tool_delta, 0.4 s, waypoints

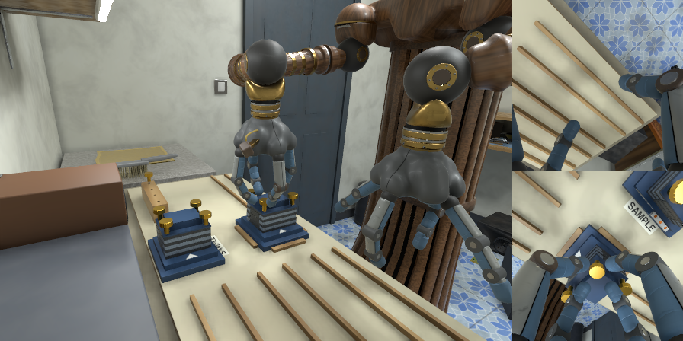R 25 253 615, 3 99 10, -43 -8 90, 39, tips 0 -30 179, 29 0 179, 0 29 179, -29 0 179. L 255 276 435, 0 100 0, 87 0 49, 88, tips 0 54 179, 146 0 158, 0 -54 179, -146 0 157. Camera 391, 1 31 95, 100 -2 0

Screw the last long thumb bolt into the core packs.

R538569479502503449499t500501500i500500500m500501501r499500500 L500500500500500500499t500501500i501500500m500500500r500500501
